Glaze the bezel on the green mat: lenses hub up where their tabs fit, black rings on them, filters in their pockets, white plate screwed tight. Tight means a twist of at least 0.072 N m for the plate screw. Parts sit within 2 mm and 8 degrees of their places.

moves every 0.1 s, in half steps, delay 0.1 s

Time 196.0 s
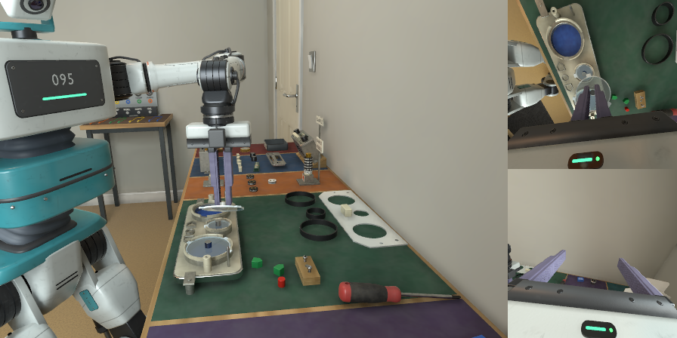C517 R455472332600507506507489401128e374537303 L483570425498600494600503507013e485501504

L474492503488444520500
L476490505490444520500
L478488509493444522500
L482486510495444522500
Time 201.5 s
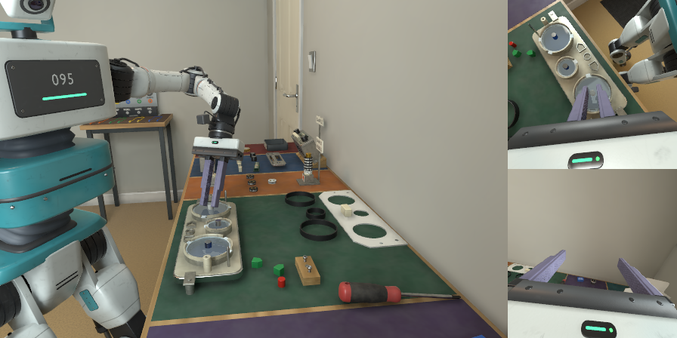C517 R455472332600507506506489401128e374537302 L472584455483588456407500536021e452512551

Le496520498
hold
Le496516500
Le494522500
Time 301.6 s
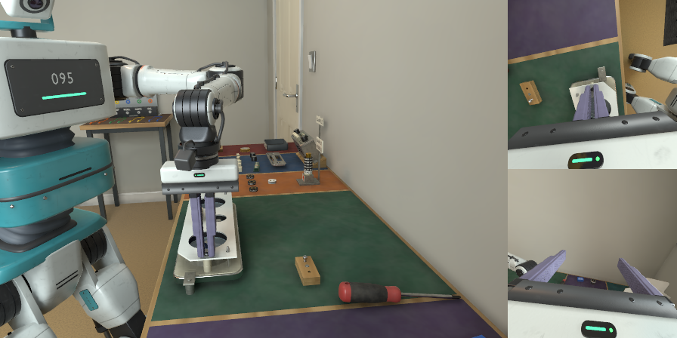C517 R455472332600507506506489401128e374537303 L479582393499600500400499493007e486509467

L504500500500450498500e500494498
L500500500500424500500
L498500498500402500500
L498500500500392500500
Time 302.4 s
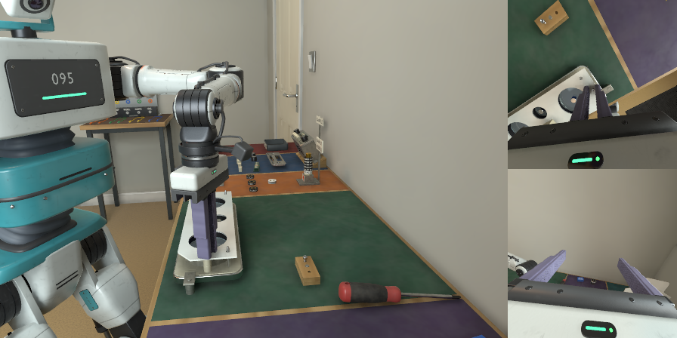C517 R455472332600507506507489401128e374537303 L479582393500600500488500401014e486510467

L500500500500390498500e500498500
L500500500500390500500
L498500500500392500500
L500500500500390500500e500500500
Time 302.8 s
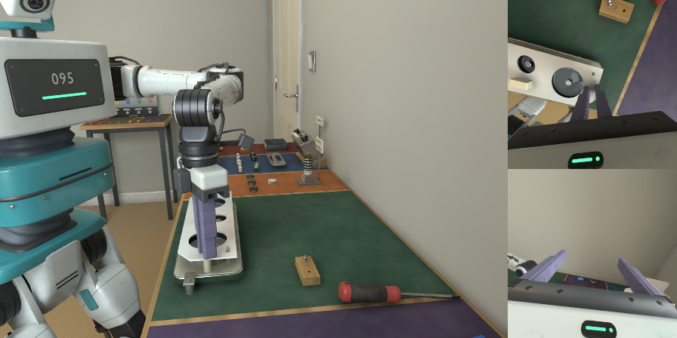C517 R455472332600507506506489401128e374537303 L479582393500600500565500424014e486510468

L500500500500390500500
L500500500500392500500
L500500500500392500500
L500500500500390500500e500498500
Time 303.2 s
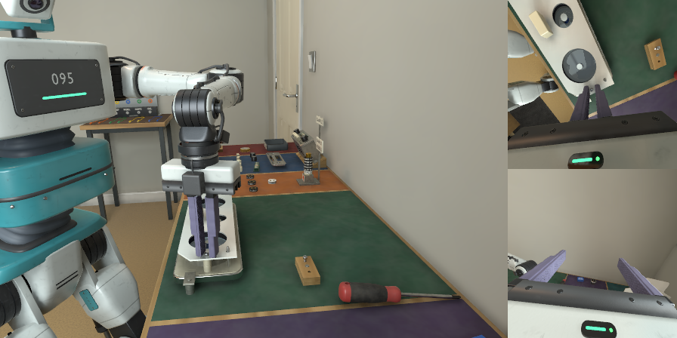C517 R455472332600507506507489401128e374537303 L479582393500600500600500498014e485511468

L500500500500390500500
L500500500500390500500
L500500500500390500500
L500500500500392500500e500502502
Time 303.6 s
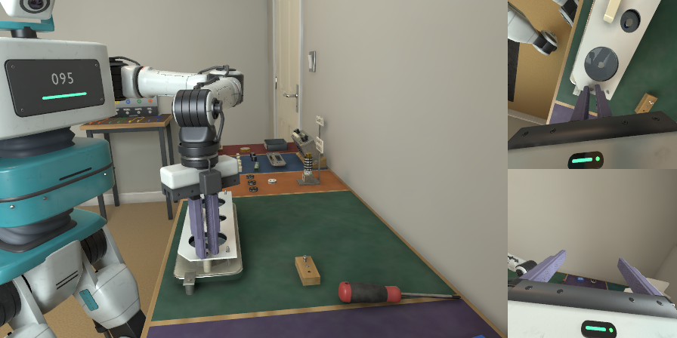C517 R455472332600507506506489401128e374537303 L479582393500600500568499573014e485512467

L500500500498392500500
L500500500498390500500
L500500500500390500500e500500502
L500500500500390500500
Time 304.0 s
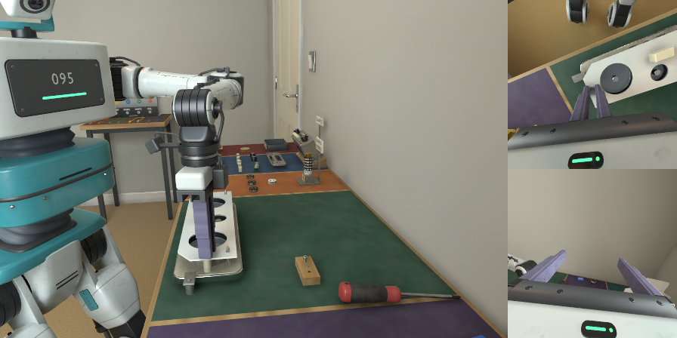C517 R455472332600507506506489401128e374537303 L479582393500600500492500600014e485512468

L500500500500390500500
L498502500500392502500
L500500500500396500500e500504504
L500498500500412500500
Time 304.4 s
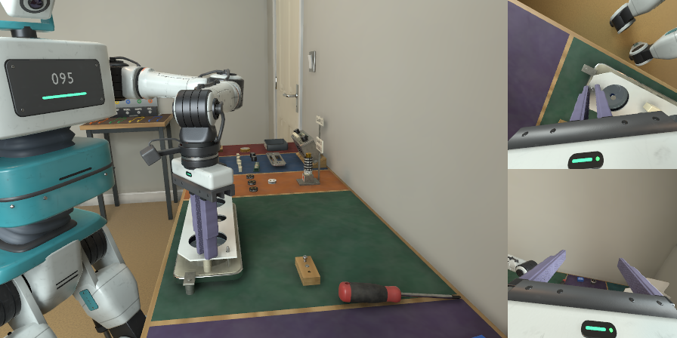C517 R455472332600507506507489401128e374537303 L479582393500600500421500562014e485514467

L500500500500434500500
L500500500500464500500
L500500500
hold
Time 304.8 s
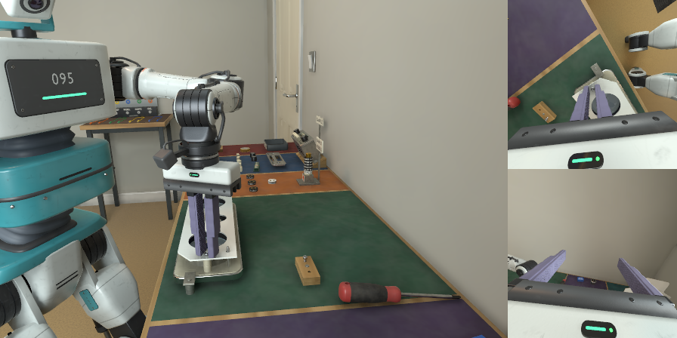C517 R455472332600507506507489401128e374537303 L479582393500600500406500534014e485514467

hold
L500500500500502500486
L500500500500508500500
L500500500500526500500
L500500500500546500500
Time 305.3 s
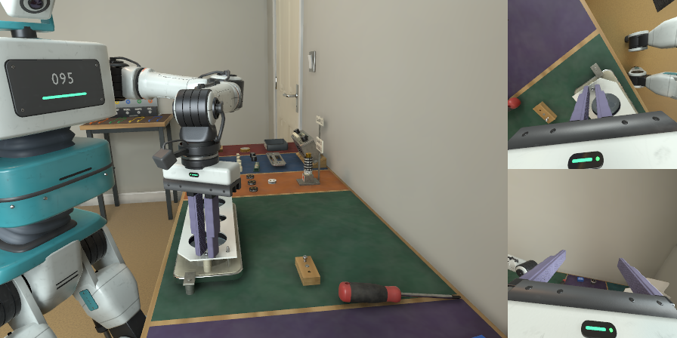C517 R455472332600507506506489401128e374537303 L479582393500600501408499540008e485514467

L502500500498574500500e502490504
L502500500498598500500
L502500500500608498500
L502500500500610498500
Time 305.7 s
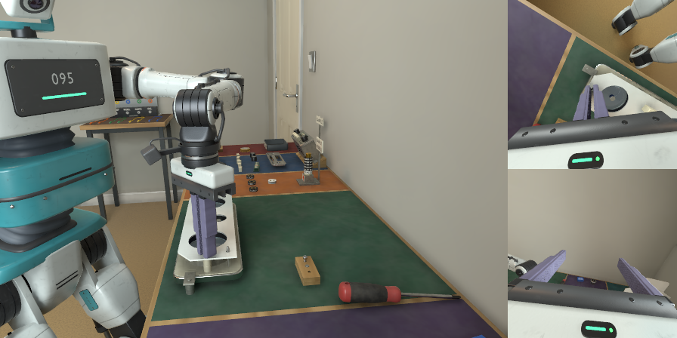C517 R455472332600507506506489401128e374537303 L479582393500600500448500585007e485513468

L500500500500610500500e500494496
L500500500502608500500
L500500502500608500500
L500500502500610500500e500494498
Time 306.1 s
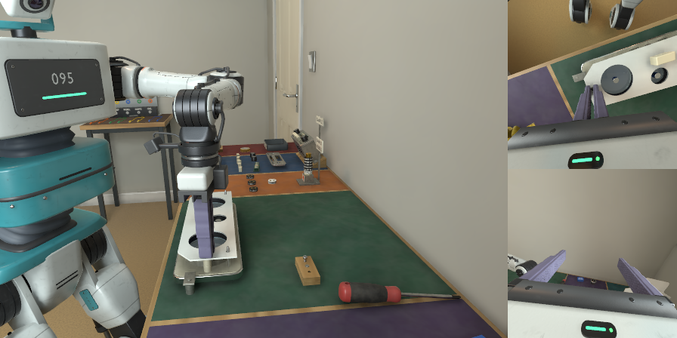C517 R455472332600507506506489401128e374537303 L479582392500600500528500596007e485512468

L502500502500610500500
L502500502500608498500
L502500502502608498500e500494498
L502500504502610500500
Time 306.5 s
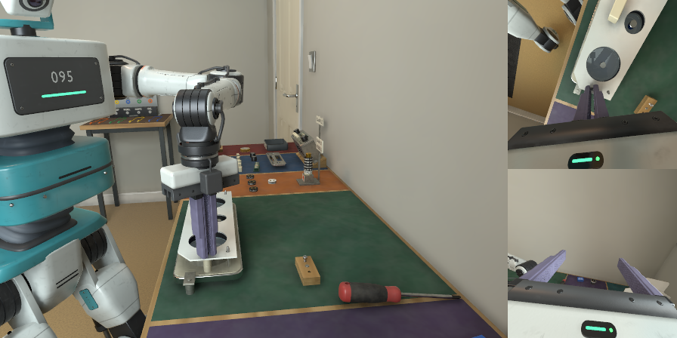C517 R455472332600507506506489401128e374537303 L479582392500600499590500543007e485511468

L502500504502610500500
L502500504500608498500e502490502
L504500504500608498500
L504500504502610498500
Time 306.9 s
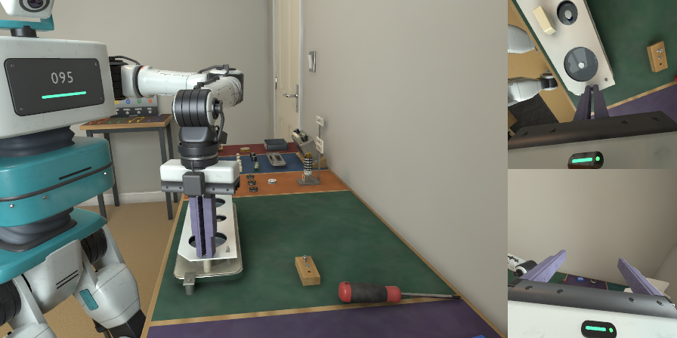C517 R455472332600507506506489401128e374537302 L478582392500600499593500462007e486510468

L504500504502610498500
L504500504502608498500e500490500
L504500502500608498500
L504500502500610498500
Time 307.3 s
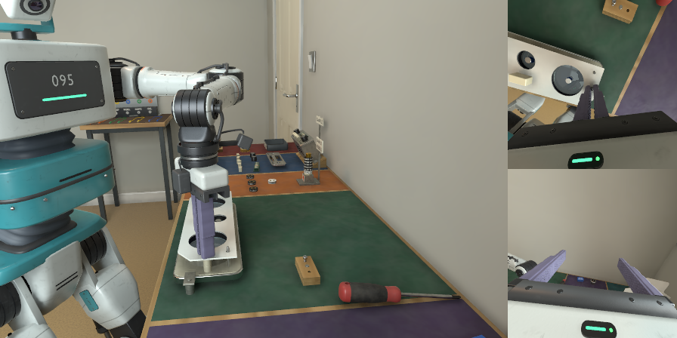C517 R455472332600507506506489401128e374537302 L478582392500600500534500406007e486509467

L506500502500610498500
L506500502500608498500e500494498
L506500502500608498500
L506500500500610498500
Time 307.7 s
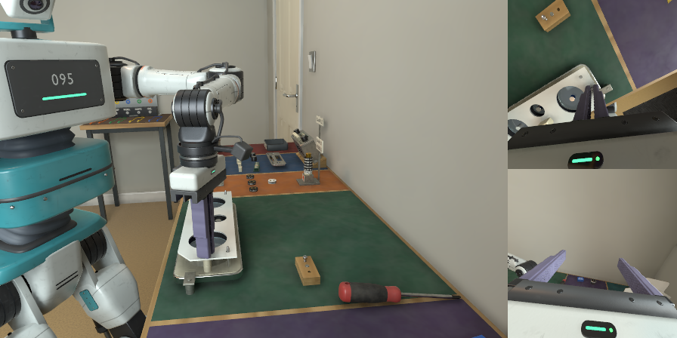C517 R455472332600507506507489401128e374537303 L478582393500600500453500412007e486509467

L504500500500610498500
L504500500500604498500e500496498
L504500500500586500500
L504500500500564500500
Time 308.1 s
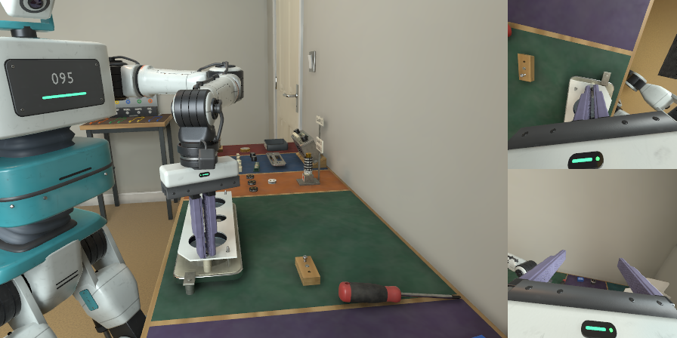C517 R455472332600507506507489401128e374537303 L478582393500600500404500472007e486509467

L504500500500536498500
hold
hold
L504500500500498500510
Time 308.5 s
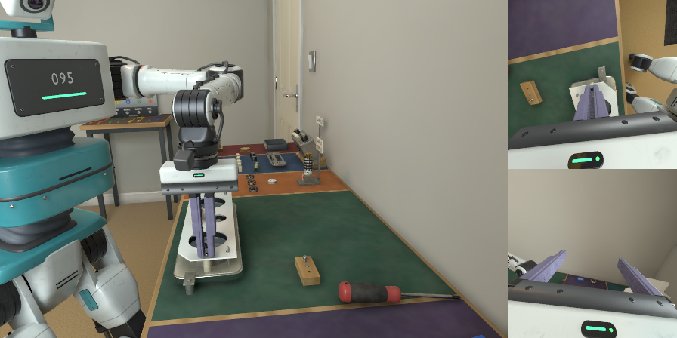C517 R455472332600507506506489401128e374537303 L479582393500600500400500495007e486509467

L504500500500492500507
L504500500500472498500
L500500498500452500500e500494500
L498498498500426500500
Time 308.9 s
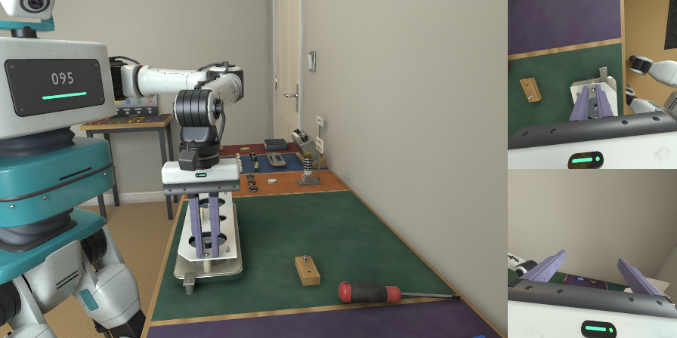C517 R455472332600507506507489401128e374537303 L479582393500600500401500486017e486509467

L498498500500402500500
L498500500500392500500
L500502500500390500500e500498498
L500500500500390500500
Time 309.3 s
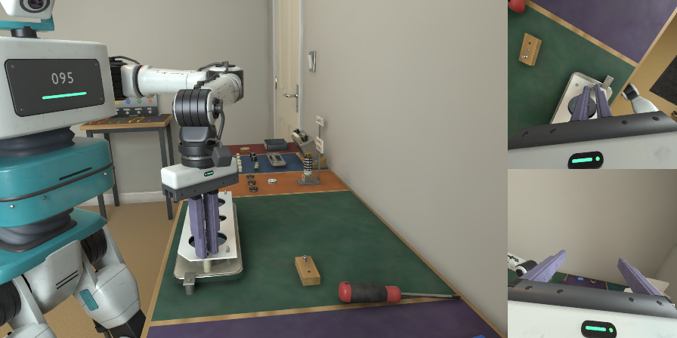C517 R455472332600507506506489401128e374537303 L479582393500600500440500420014e486509467

L500500500500396500500
L500500500500414500500
L500500500500438500500
L500500500500468500500
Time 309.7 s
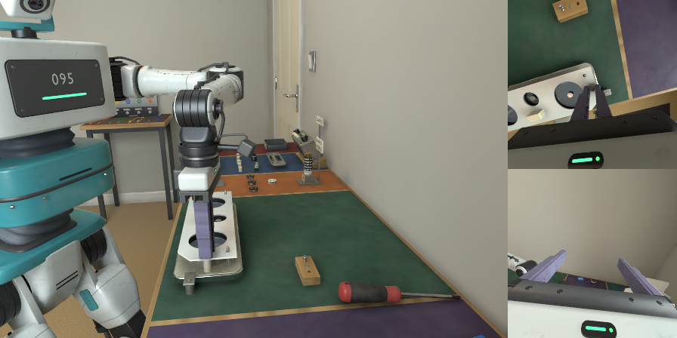C517 R455472332600507506507489401128e374537303 L479582393500600500507500400014e486510467

hold
hold
L500500500500500500486
hold
hold
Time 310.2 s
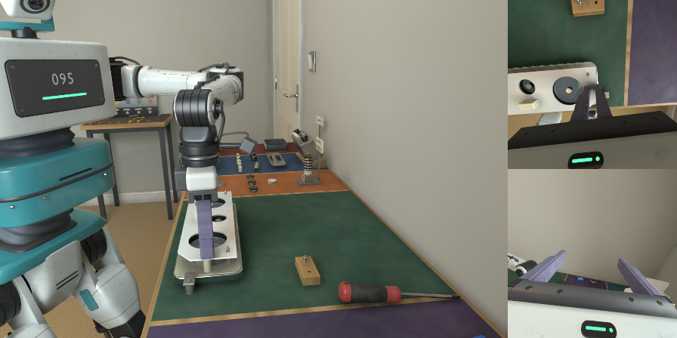C517 R455472332600507506506489401128e374537303 L479582393500600500516500401014e486510468

hold
hold
hold
L500500500500506500500
L500500500500534500500
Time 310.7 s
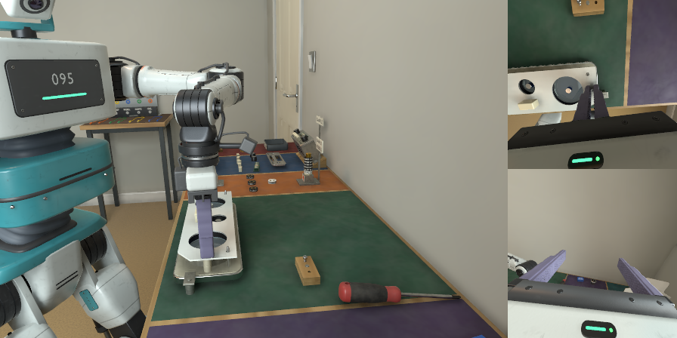C517 R455472332600507506506489401128e374537303 L479582393500600500515500401007e486510468

L500500500500564500500e500492498
L500500502500588500500
L500500502500600498500
L500500502500586500500
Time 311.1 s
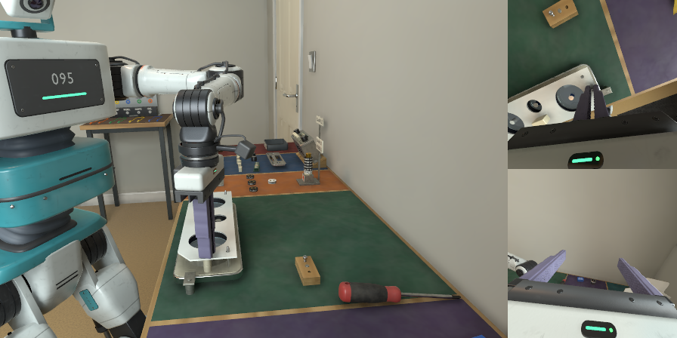C517 R455472332600507506506489401128e374537303 L479582392500600500463500407007e486509467

L500500502502568500500
L502500502502560500500
L502500502500558500500e500494500
L502500502500558500500
